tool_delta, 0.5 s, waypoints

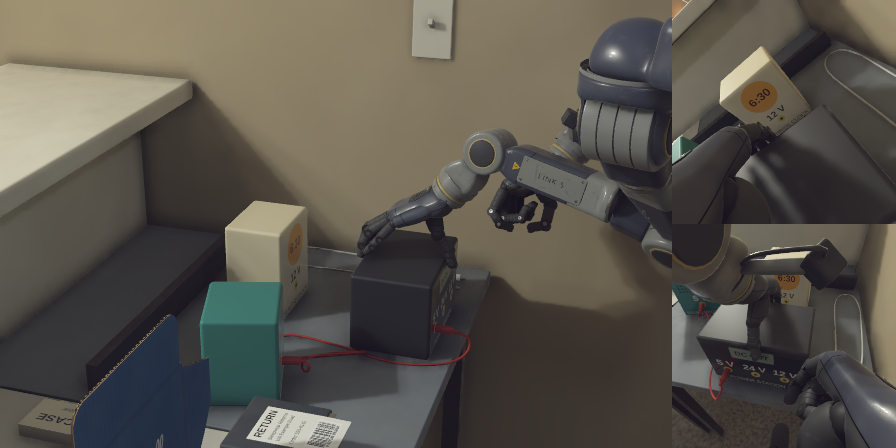R 299 674 1539, -11 83 -54, -91 13 40, 10, tips 17 29 106, 18 65 108, 6 44 74, -10 40 66, -22 39 60. L 122 711 1526, -4 100 2, 95 4 -31, 96, tips 18 21 117, 22 -121 115, 4 -120 117, -12 -121 113, -28 -109 99. Base. Camera 831, 0 39 92, 100 0 0

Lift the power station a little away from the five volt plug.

R500499499500500500501t500499500i500500500m500500500r500500500l500500500 L451502501499499499500t501463509i500524509m499515504r499505502l500498499 B500500499
